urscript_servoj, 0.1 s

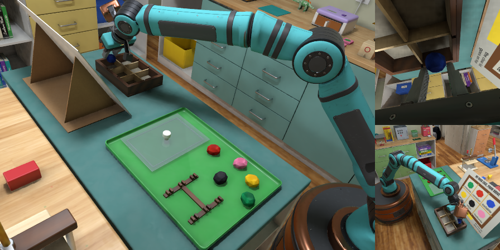R joints 32 39 60 -20 49 35, 944 -624 73, 32 -51 -80, 85 53 0, 32. Base. Camera 910 406 600, -22 -74 -63, -98 18 12
servoj([0.5605, 0.6731, 1.0485, -0.3563, 0.8515, 0.6096])
rq_move(180)
set_base([0.000, 0.000, 0.0000])

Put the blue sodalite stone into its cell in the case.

servoj([0.5606, 0.6758, 1.0697, -0.3635, 0.8296, 0.6200])
rq_move(203)
set_base([0.000, 0.000, 0.0001])
